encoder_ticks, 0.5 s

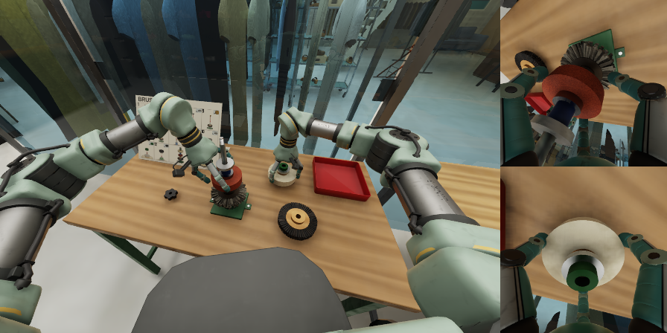R joints 86 31 -92 76 -124 102 127, 590 -207 46, 0 0 -100, 41 91 0, 112, tips 0 -65 148, 56 31 147, -56 31 147. L joints 83 29 -72 98 -116 104 116, 494 42 153, -6 -37 -93, 15 91 -38, 104, tips 0 49 147, 57 -33 146, -56 -32 146. Torso joints 253. Base. Head -7 43. Camera 110 -11 553, 72 -9 -69, -12 -99 0
3022,2403,1001,2910,632,3211,3497,112,0,-65,148,56,31,147,-56,31,147,2987,2375,1232,3162,727,3235,3371,104,0,49,147,57,-33,146,-56,-32,146,253,0,0,2048,1970,2538

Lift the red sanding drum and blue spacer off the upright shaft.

3005,2401,1003,2904,627,3193,3502,121,0,-70,148,60,34,147,-60,34,147,2987,2375,1232,3161,727,3235,3371,102,0,54,147,50,-29,147,-50,-29,147,253,0,0,2048,1970,2538
